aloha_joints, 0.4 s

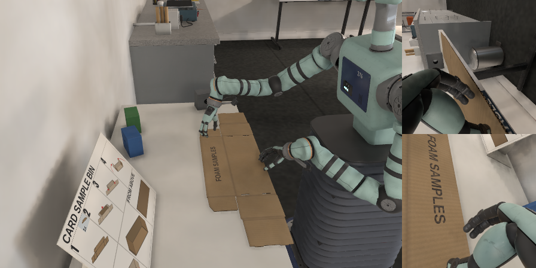R joints 42 32 -17 82 75 -92 9, 575 -213 785, -10 -10 -99, 74 66 -14, 42, tips 13 12 104, 18 67 105, 4 67 105. L joints 6 12 -41 118 24 -61 -43, 383 -13 751, 70 1 -71, -1 100 0, 42, tips 13 -12 104, 17 -66 106, 3 -67 105. Torso joints 213. Base. Camera 695 955 1511, -6 -84 -53, -100 7 -1
[0.109, 0.206, -0.712, 2.066, 0.423, -1.073, -0.755, 0.52, 0.013, -0.012, 0.104, 0.017, -0.066, 0.106, 0.003, -0.067, 0.105, 0.739, 0.551, -0.295, 1.434, 1.314, -1.609, 0.152, 0.52, 0.013, 0.012, 0.104, 0.018, 0.067, 0.105, 0.004, 0.067, 0.105, 0.213, 0.000, 0.000, 0.000]

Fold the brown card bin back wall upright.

[0.109, 0.208, -0.710, 2.066, 0.427, -1.069, -0.757, 0.52, 0.012, -0.012, 0.104, 0.018, -0.067, 0.105, 0.003, -0.067, 0.105, 0.853, 0.466, -0.323, 1.281, 1.303, -1.673, 0.455, 0.53, 0.013, 0.012, 0.104, 0.018, 0.067, 0.105, 0.004, 0.067, 0.105, 0.213, 0.000, 0.000, 0.000]
